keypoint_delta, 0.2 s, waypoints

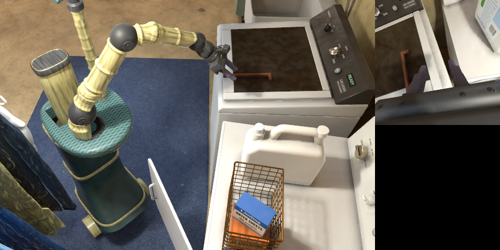R 196 982 1057, 73 68 -11, -18 4 -98, 47. Camera 2139, 0 79 62, 100 1 0

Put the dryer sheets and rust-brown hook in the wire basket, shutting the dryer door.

R497531548494505506499504505
